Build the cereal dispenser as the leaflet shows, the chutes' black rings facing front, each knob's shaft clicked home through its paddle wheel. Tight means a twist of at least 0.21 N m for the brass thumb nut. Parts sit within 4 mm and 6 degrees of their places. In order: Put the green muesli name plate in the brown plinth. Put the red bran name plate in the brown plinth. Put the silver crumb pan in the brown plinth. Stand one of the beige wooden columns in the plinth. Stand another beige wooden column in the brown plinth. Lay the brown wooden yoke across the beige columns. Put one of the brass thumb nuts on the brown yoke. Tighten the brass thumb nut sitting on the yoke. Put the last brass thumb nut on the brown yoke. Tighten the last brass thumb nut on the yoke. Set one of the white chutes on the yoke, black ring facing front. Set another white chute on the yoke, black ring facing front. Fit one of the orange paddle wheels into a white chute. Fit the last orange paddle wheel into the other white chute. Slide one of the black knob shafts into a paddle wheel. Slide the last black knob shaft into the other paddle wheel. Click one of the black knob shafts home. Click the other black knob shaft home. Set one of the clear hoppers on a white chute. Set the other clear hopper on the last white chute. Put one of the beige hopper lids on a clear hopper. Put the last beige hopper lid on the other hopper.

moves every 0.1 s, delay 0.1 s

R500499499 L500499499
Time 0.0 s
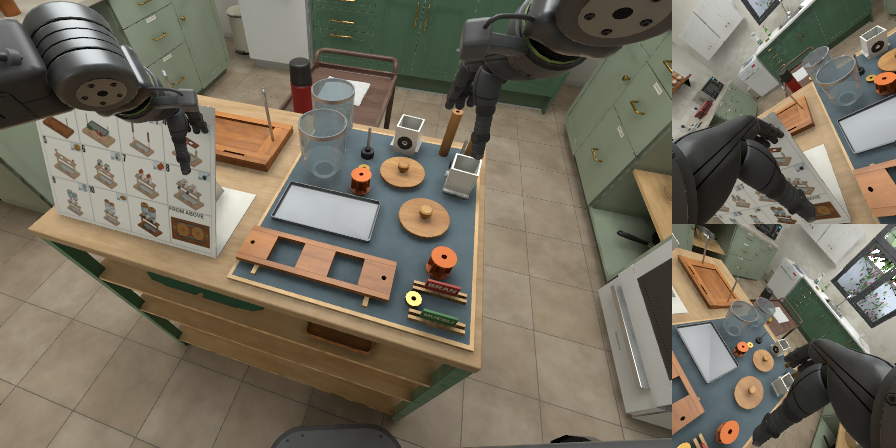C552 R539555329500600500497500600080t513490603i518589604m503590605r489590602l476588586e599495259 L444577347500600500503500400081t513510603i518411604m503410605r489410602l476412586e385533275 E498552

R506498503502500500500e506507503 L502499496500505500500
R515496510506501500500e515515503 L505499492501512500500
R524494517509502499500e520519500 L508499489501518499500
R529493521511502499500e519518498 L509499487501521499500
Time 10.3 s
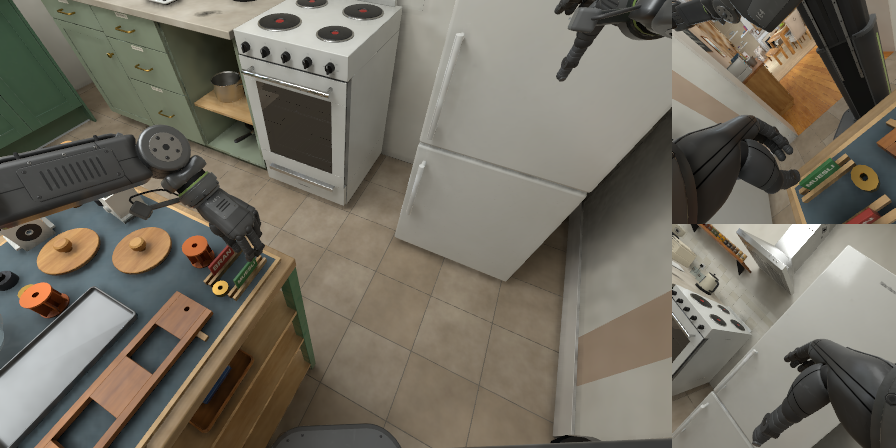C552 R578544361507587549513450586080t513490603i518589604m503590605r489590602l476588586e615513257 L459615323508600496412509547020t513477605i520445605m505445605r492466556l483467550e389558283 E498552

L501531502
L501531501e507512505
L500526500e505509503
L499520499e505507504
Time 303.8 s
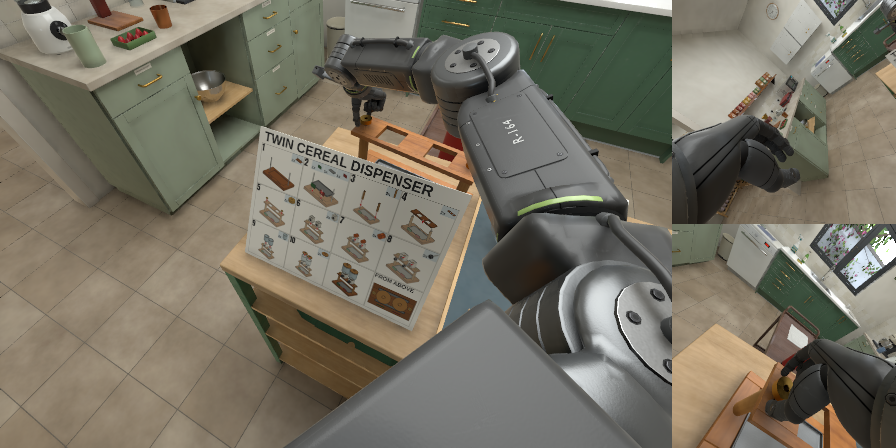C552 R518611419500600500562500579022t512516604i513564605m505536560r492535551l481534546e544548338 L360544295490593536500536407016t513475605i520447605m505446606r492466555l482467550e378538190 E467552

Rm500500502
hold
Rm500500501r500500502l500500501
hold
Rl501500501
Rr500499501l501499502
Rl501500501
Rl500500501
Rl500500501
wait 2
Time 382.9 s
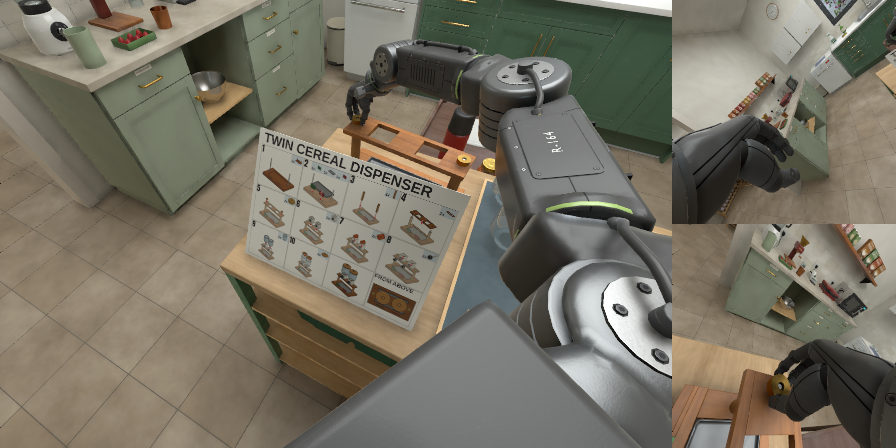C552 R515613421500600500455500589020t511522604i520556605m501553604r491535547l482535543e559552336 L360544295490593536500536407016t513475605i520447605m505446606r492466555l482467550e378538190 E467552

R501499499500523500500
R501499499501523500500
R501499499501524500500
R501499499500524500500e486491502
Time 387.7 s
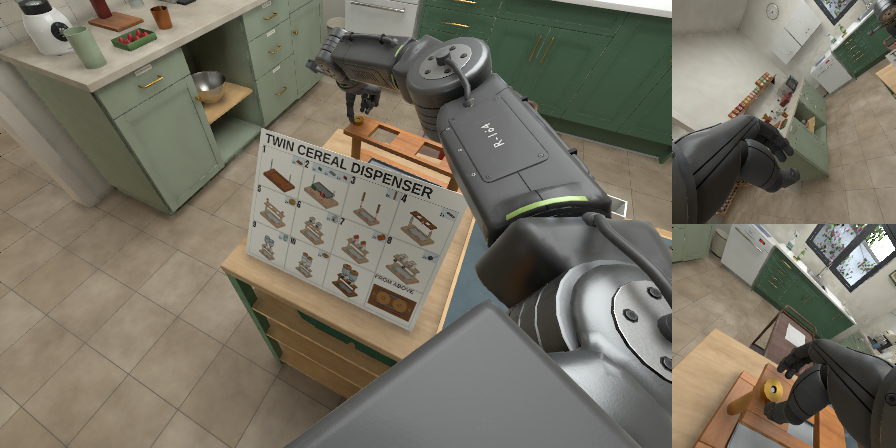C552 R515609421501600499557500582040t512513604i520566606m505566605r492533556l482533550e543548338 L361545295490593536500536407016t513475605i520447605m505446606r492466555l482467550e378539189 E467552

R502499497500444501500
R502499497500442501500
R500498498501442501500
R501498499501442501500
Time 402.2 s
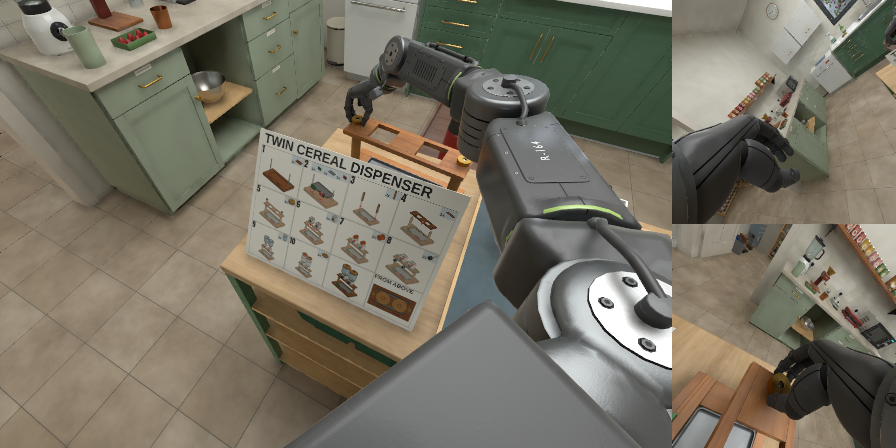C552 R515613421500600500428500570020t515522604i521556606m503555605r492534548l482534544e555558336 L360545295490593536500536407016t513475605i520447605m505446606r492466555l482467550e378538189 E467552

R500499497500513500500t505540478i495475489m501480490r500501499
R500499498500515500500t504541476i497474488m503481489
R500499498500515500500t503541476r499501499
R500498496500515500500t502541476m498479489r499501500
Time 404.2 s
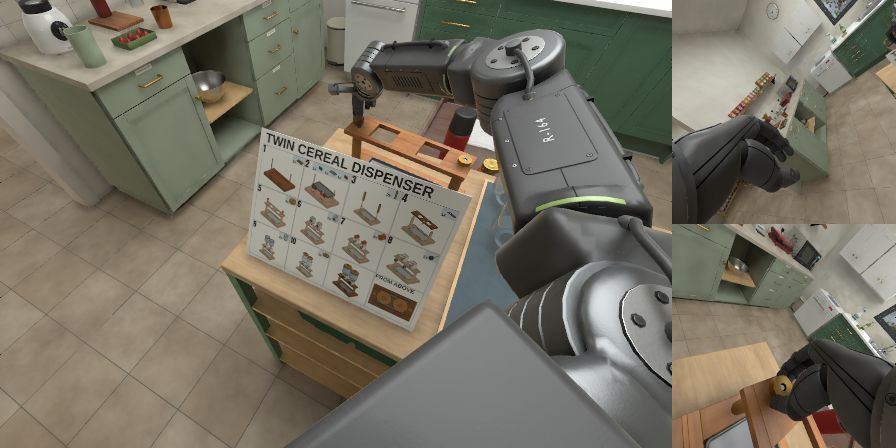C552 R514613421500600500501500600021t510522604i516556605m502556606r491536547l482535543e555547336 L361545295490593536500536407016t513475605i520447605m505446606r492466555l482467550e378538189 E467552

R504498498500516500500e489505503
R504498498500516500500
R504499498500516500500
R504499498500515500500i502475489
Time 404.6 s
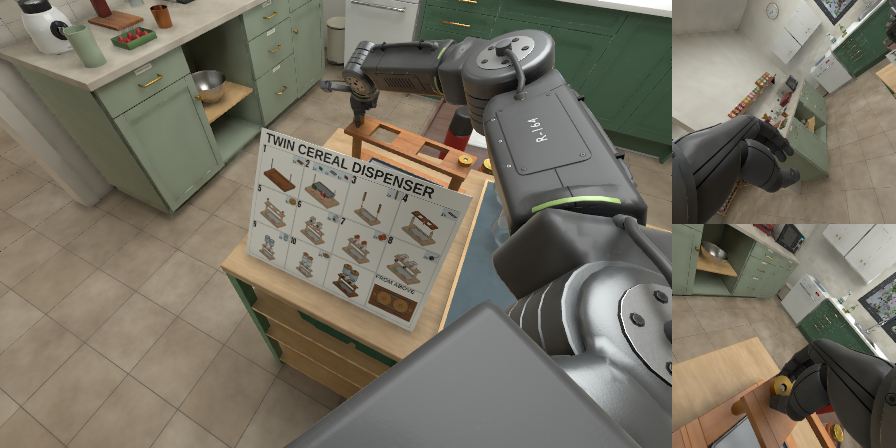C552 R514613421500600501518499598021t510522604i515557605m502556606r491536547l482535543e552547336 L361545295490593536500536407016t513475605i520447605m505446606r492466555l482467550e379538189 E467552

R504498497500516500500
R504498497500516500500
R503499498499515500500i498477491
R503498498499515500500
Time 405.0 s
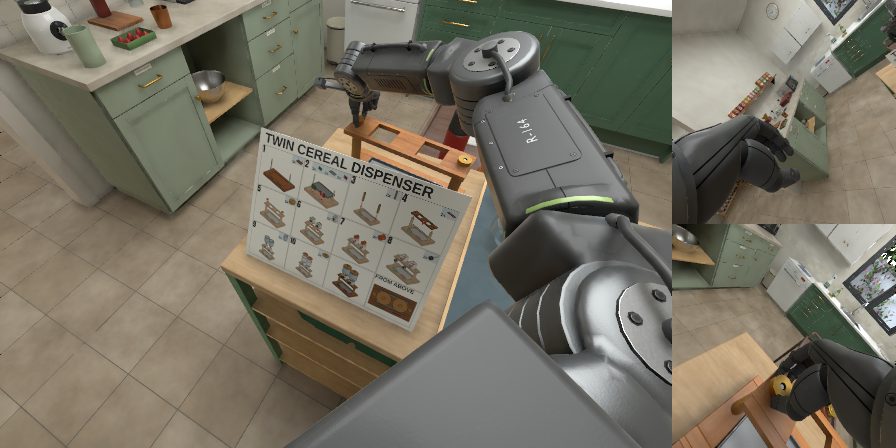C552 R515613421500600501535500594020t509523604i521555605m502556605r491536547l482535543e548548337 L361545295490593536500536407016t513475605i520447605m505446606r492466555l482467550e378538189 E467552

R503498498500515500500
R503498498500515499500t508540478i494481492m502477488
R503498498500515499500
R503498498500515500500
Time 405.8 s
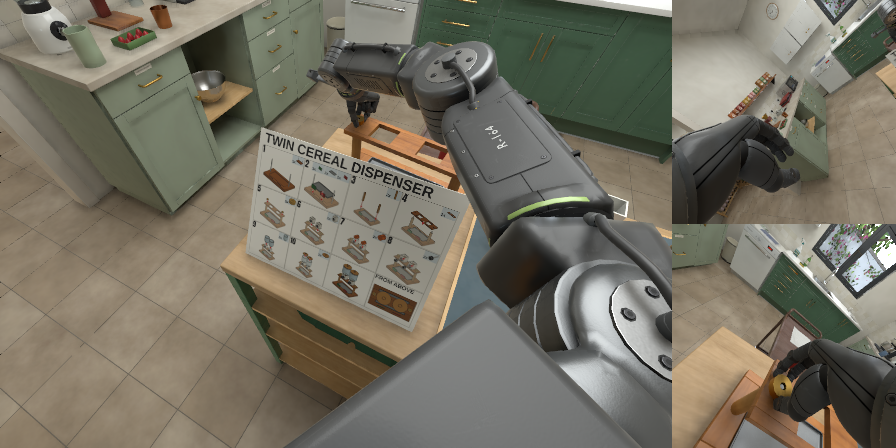C552 R515613421500600500563500577019t506523603i522554605m503556605r491536547l482535543e537551337 L361545295490593536500536407016t513475605i520447605m505446606r492466555l482467550e378538189 E467552

hold
R503498497500504500500t512541477i495479490
hold
hold
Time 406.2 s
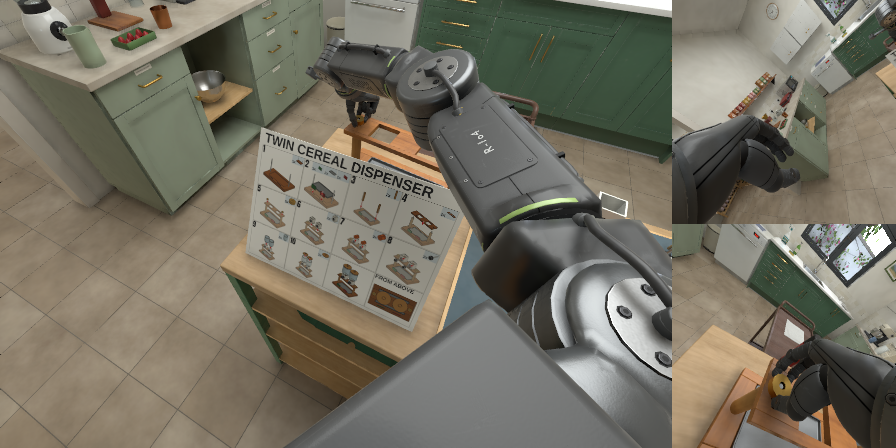C552 R515613421500600500569500573018t509523604i527551604m503555605r491536547l482535543e534553337 L361545295490593536500536407016t513475605i520447605m505446606r492466555l482467550e378538189 E467552

R501498498t510536482i490483493m501481491r500501499
Rt510531486i489485494m501484493
Rt505517495i493491497m501492497
Rt499500500i503497499m501500500r500499500
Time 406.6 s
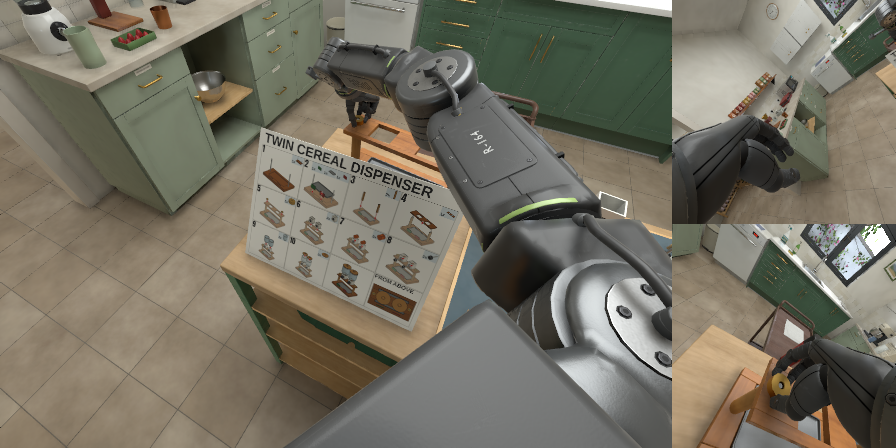C552 R515613421500600500569500573020t511522604i522555605m502554605r491536547l482535543e534553337 L360545295490593536500536407016t513475605i520447605m505446606r492466555l482467550e378538189 E467552

Rt498500500i504497499m501501500
R501499498t498499500i502499499m501502500
Rt499499499i501500499m500502499
Rt500498499i501502499m500502499r500500501
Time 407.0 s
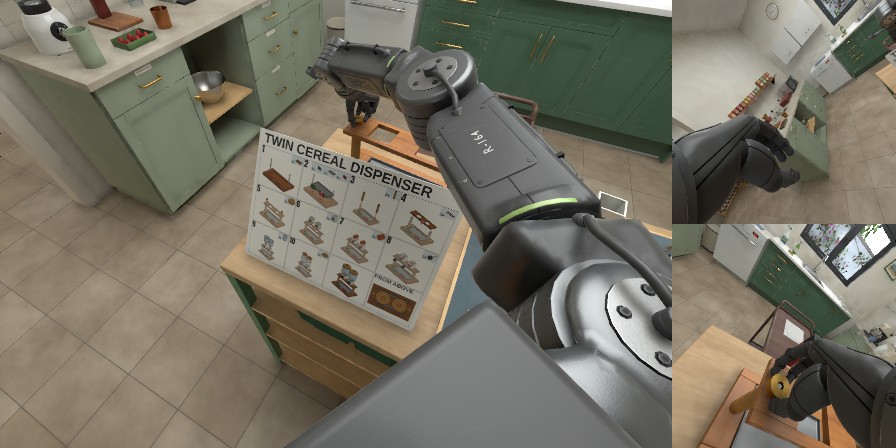C552 R515613421500600500569500573024t509519604i528554604m503557605r491535547l482535543e534553337 L360545295490593536500536407016t513475605i520447605m505446606r492466555l482467550e378538189 E467552

Rt501494500i498509500m501509500l501498502
Rt502493500i495512501m502511500r500499505l500498505
Rt502495501i495508501m502507500r500499504l500499503
Rt502498501i495504501m501501500l500500502
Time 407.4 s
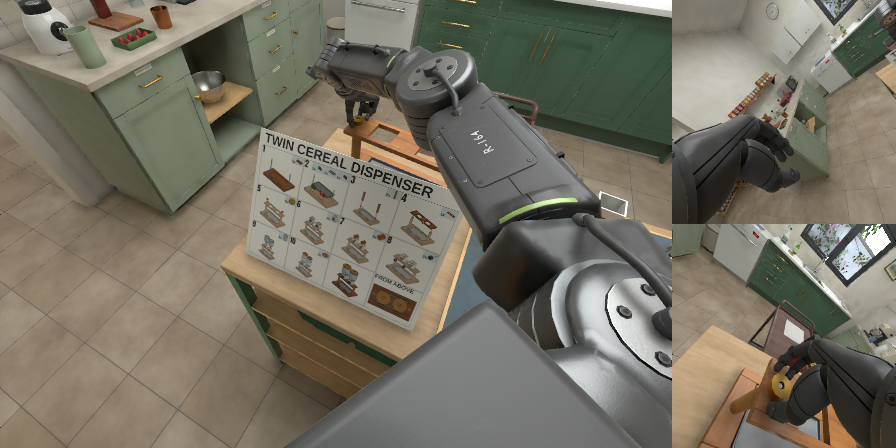C552 R515613421500600500569500573040t511513604i524565605m505567605r492534551l482533547e534553337 L360545295490593536500536407016t513475605i520447605m505446606r492466555l482467550e378538189 E467552

Rr500500502l501500501
Rt501501500i498500500
Rr500500502l500500501
Ri499500500r500500502l500500501
Rl500500501
Rr500500502l500500501
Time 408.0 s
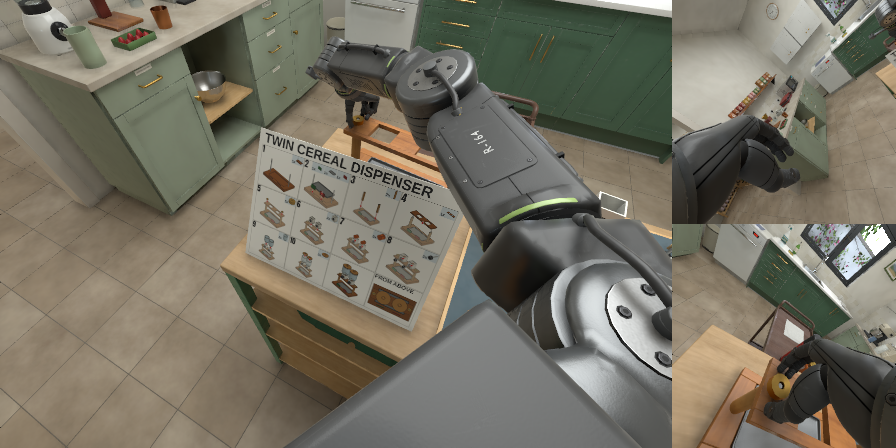C552 R515613421500600500569500573040t512513605i520566605m505566605r492534555l482533549e534553337 L360545295490593536500536407016t513475605i520447605m505446606r492466555l482467550e378538189 E467552

Rl500500502
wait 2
R501490499
R501483499
R502483499
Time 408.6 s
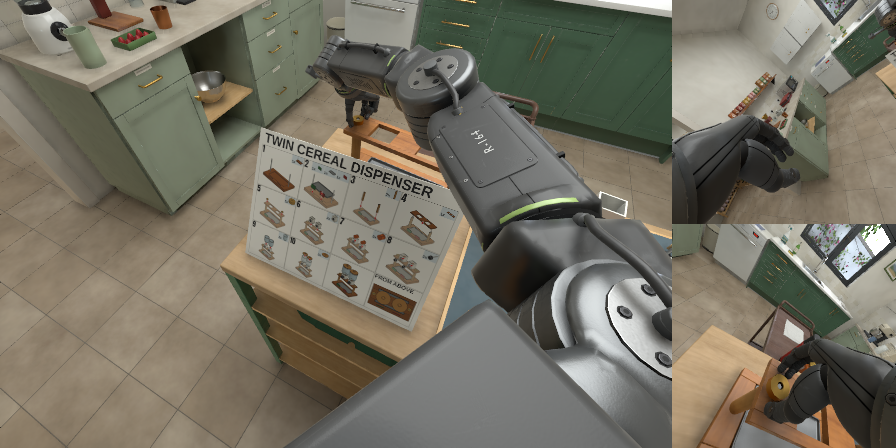C552 R515611421500600500569500573040t512513605i520566605m505566605r492534556l482533550e534552337 L360545295490593536500536407016t513475605i520447605m505446606r492466555l482467550e378538189 E467552

R502490498500497501500
R502495499500482501500e521488502
R501498499500464500500
R502499498500450500500
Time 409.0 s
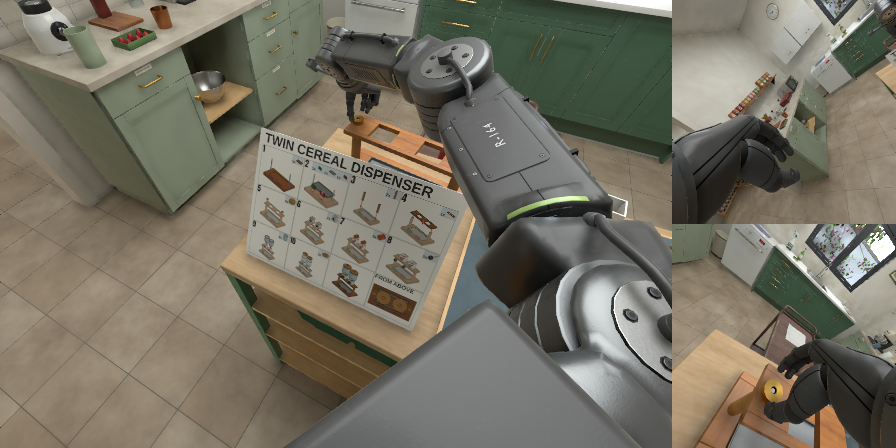C552 R515609422500600500556500583040t512513605i520566605m505566605r492534556l482533550e541548338 L361545295490593536500536407016t513475605i520447605m505446606r492466555l482467550e378538189 E467552

R502500497500443500500
R501499497500440501500
R501499497500439501500
R501498499501439501500
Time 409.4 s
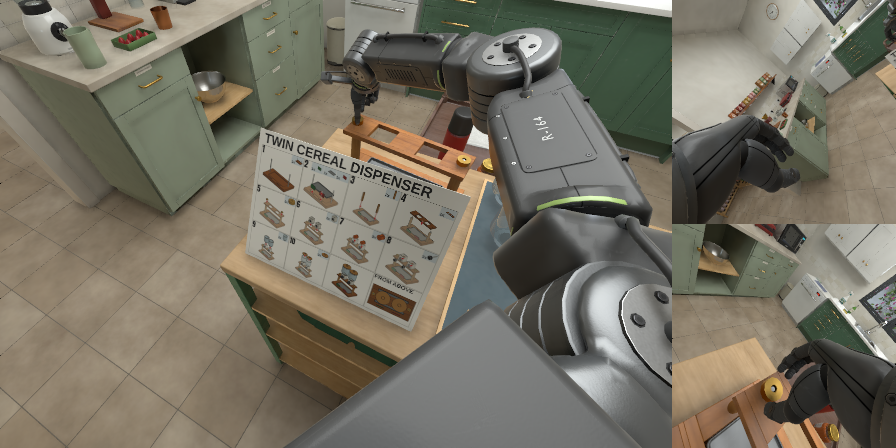C552 R514609421500600498496502600040t512513605i520566605m505566605r492534556l482533550e556547336 L360545295490593536500536407016t513475605i520447605m505446606r492466555l482467550e378538189 E467552

R501498500501439501500
R502498501501441501500
R502498501501444501500
R501500499502457502500
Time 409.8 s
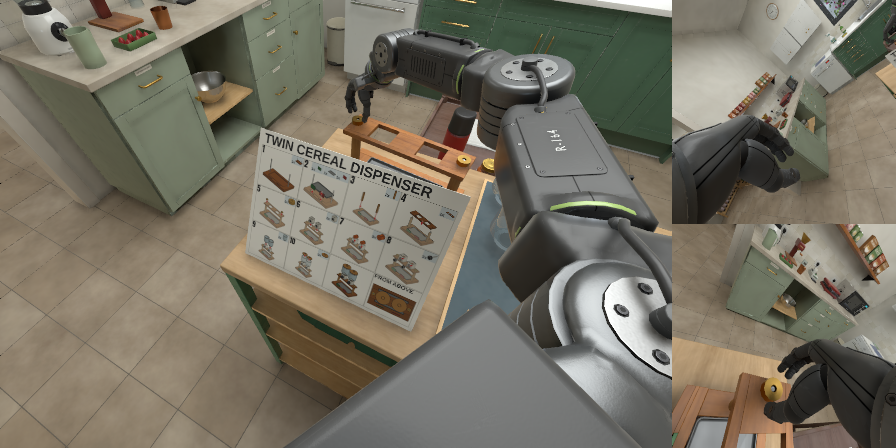C552 R515609422502600498437503578040t512513605i520566605m505566605r492534556l482533550e556554336 L360545295490593536500536407016t513475605i520447605m505446606r492466555l482467550e378538189 E467552

R500502497
R500505496
R500507497501495501500
R501509498
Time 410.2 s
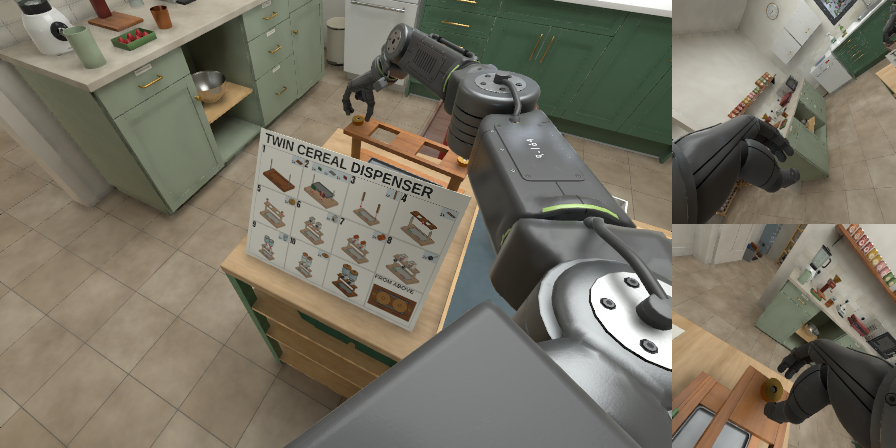C552 R515610421500600500421500562040t512513605i520566605m505566605r492534556l482533550e550558337 L360545295490593536500536407016t513475605i520447605m505446606r492466555l482467550e378538189 E467552

R501511498500499500500
R500509498
hold
R501502497
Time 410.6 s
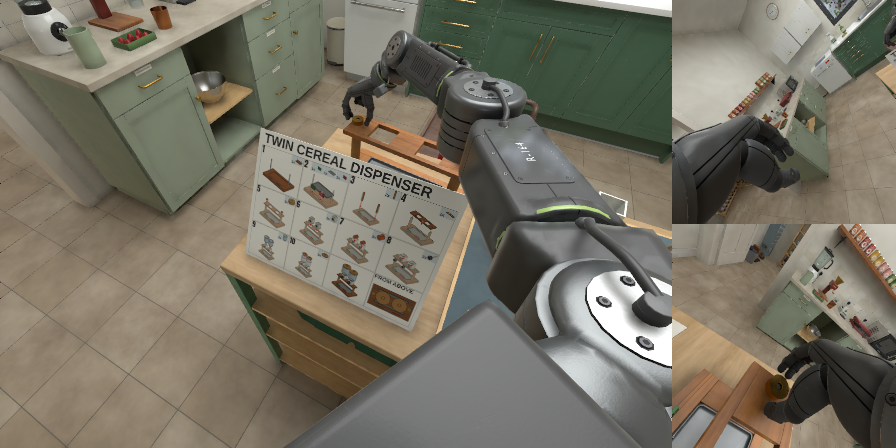C552 R515613422500600500421500561040t512513605i520566605m505566605r492534556l482533550e547560337 L360545295490593536500536407016t513475605i520447605m505446606r492466555l482467550e378538189 E467552

hold
hold
hold
Rt500502500i500498500m500498500
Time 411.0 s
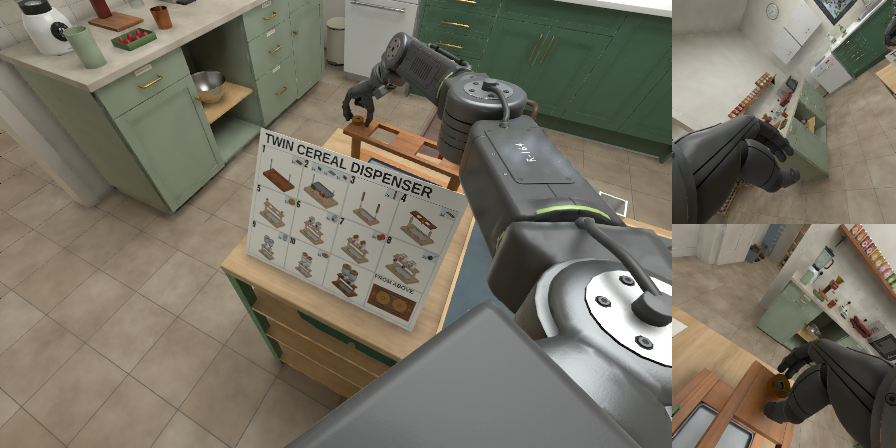C552 R515613421500600500421500561040t512513605i520566605m505566605r492534556l482533550e548560337 L360545295490593536500536407016t513475605i520447605m505446606r492466555l482467550e378538189 E467552

Rt500505500i500495500m500495500
Ri500495500
Rt500505500i500495500m500495500
Rt500504500i500495500m500495500
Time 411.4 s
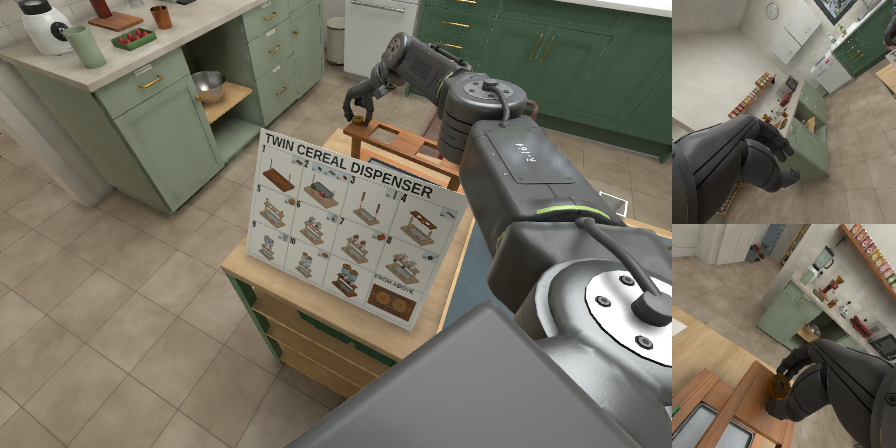C552 R515614421500600500421500561030t512518605i520561605m505561605r492534556l482533550e548560337 L360545295490593536500536407016t513475605i520447605m505446606r492466555l482467550e378538189 E467552

Rt500504500i500495500m500495500
Rt500505500i500499500m500495500
Rt501513497i499493498m500494498r500500499l501500499
Rt503530488i498485495m500487494r500500497l501500498
Rt505537482i498481493m500483491
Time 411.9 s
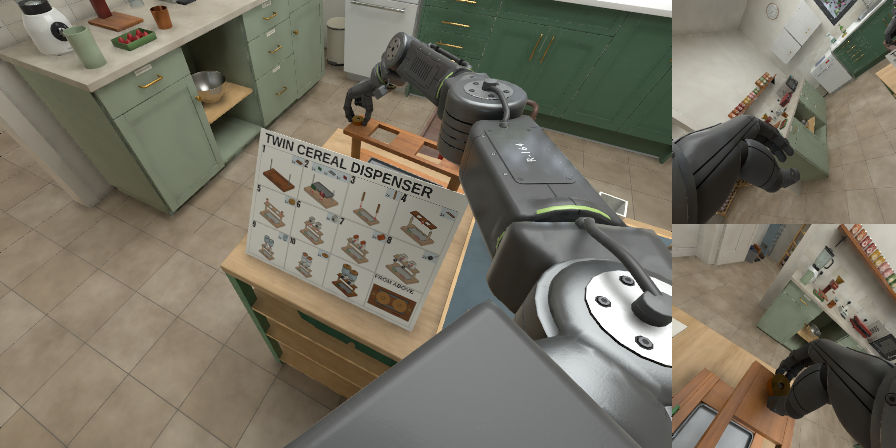C552 R515614421500600500421500561023t512522605i520558605m505557605r492534555l482533549e548560337 L360545295490593536500536407016t513475605i520447605m505446606r492466555l482467550e378538189 E467552

Rt504531486i498484494m500486493l501500498
Rt504530487r500500498l501500498
Rr500500498
Rr500500498l500500498
hold
Ri497484495r500500498l500500498
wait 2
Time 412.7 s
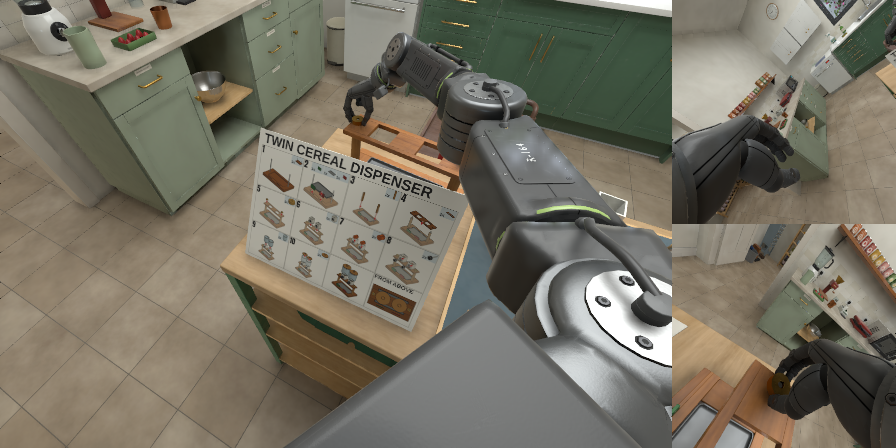C552 R515614421500600500421500561022t512522604i520558605m505556605r492534549l482533544e548560337 L360545295490593536500536407016t513475605i520447605m505446606r492466555l482467550e378538189 E467552

Rr500501498l500501499
hold
R499498497
hold
Rt505532485i498482494m499485493r499501499l500501499
Rt505536482i497480493m499483492
Rt506539479i497478492m499481491
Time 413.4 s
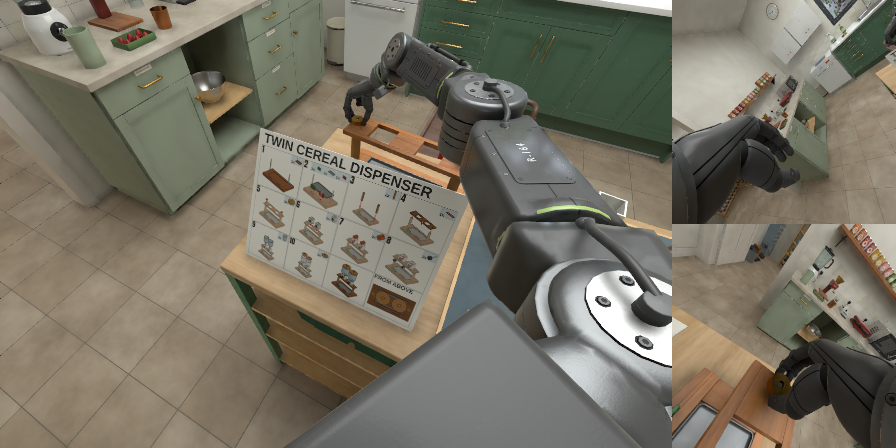C552 R515614421500600500421500561021t512523604i520557605m504556605r491535547l482535543e548560337 L360545295490593536500536407016t513475605i520447605m505446606r492466555l482467550e378538189 E467552

Rt507540477i497477491m500480490r500501499
Rt507540477
R499497498500502500500
R498497497500506500500
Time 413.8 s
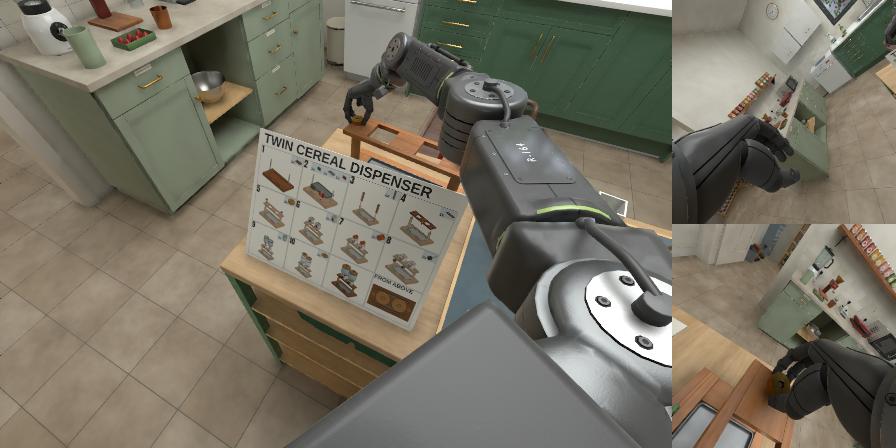C552 R515614421500600500421500561020t512523604i524556605m505555604r491536547l482535543e548560336 L360545295490593536500536407016t513475605i520447605m505446606r492466555l482467550e378538189 E467552

R498497497500510500500
R498498496500513500500e517492499
R499498497500515501500
R499498497500515501500t509541476
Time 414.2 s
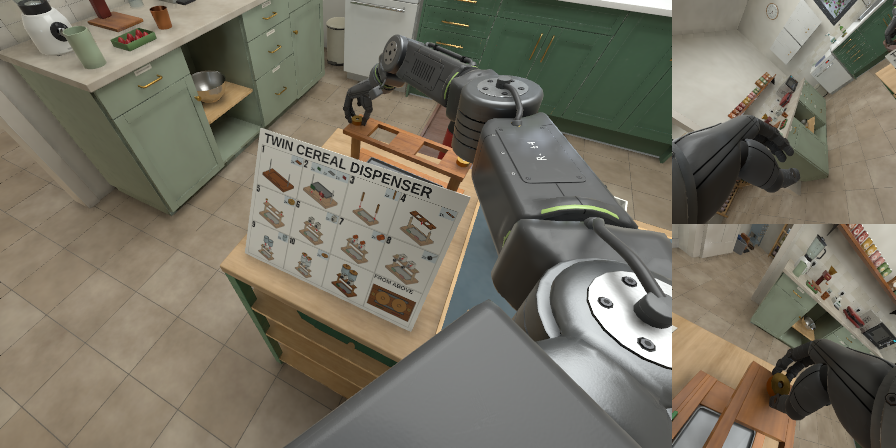C552 R515614421500600499429501571019t510523604i525554605m505556604r491536547l482535543e554558336 L360545295490593536500536407016t513475605i520447605m505446606r492466555l482467550e378538189 E467552

R499498497500515500500
R499497497501515500500
R499497497501515500500t513541476i492480491
R499497498500515500500
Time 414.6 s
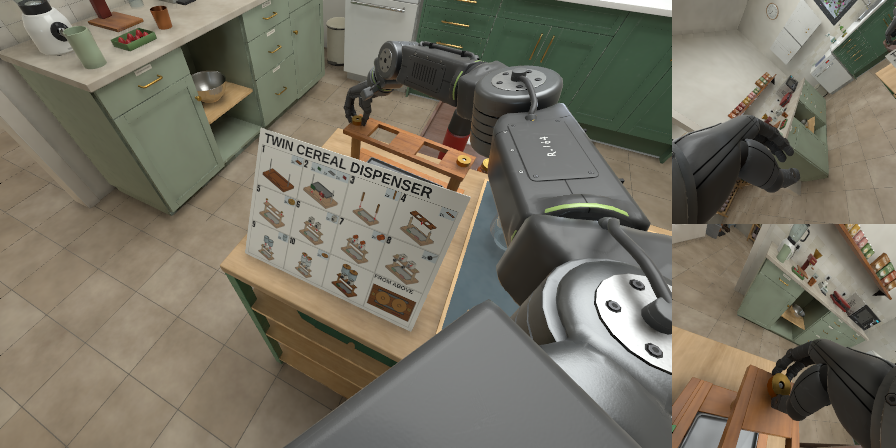C552 R515614421500600500442500581020t509523604i523555605m505556605r491536547l482535543e558555336 L360545295490593536500536407016t513475605i520447605m505446606r492466555l482467550e378538189 E467552

R499498498500515500500
R499498498500516500500
R499498498500516500500
R499497498501516500500
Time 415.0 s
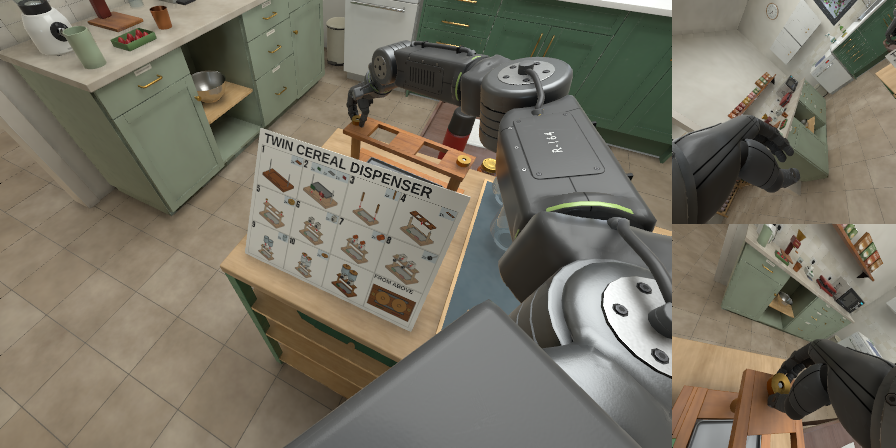C552 R515614421500600499456501590021t513522604i518557605m504555604r491536547l482535543e558553335 L360545295490593536500536407016t513475605i520447605m505446606r492466555l482467550e378538189 E467552

R499498498501515500500
R499498498500515500500
R499498498500515500500t508541476m500482491
R499498498500516500500e491492502 Le500500501
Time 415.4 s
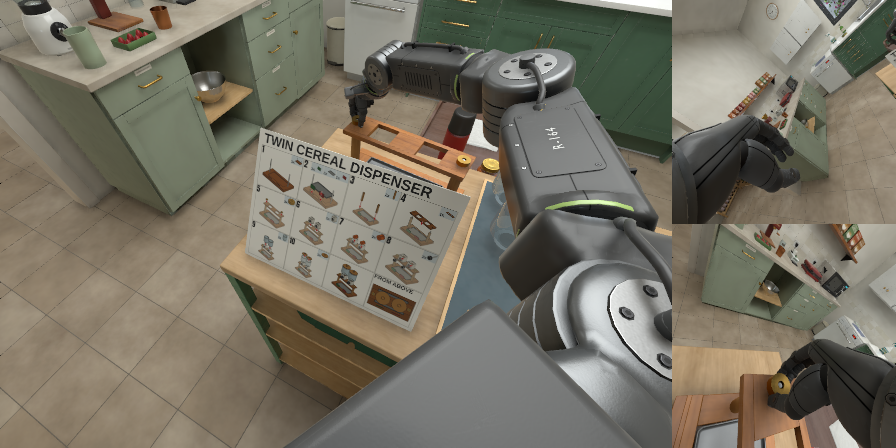C552 R515614421500600500472500596021t512523604i518557605m505555604r491536547l482535543e558551336 L360545295490593536500536407016t513475605i520447605m505446606r492466555l482467550e378538189 E467552

R499497498500516500500
R499497498500516500500
R499497498501516500500
R499498498501516500500
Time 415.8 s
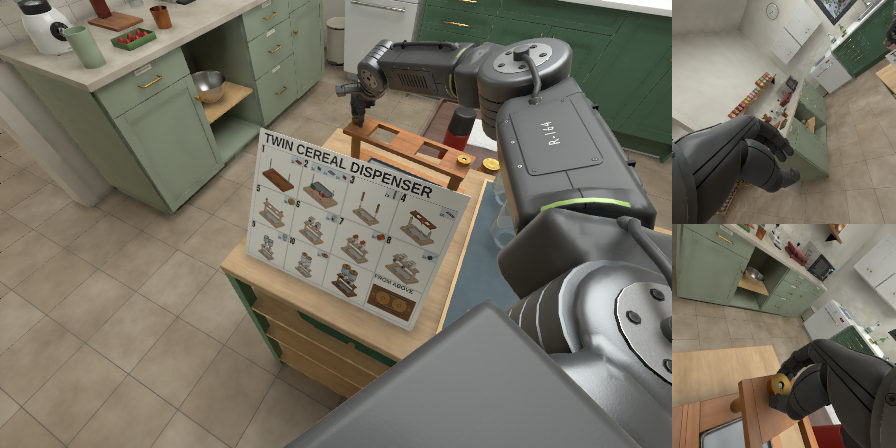C552 R515613421500600499488501599021t511523604i518557605m506556605r491536547l482535543e556548336 L360545295490593536500536407016t513475605i520447605m505446606r492466555l482467550e378538189 E467552

R499498498501516500500
R499497498500516500500
R499497498500514500500
R499497498500512500500
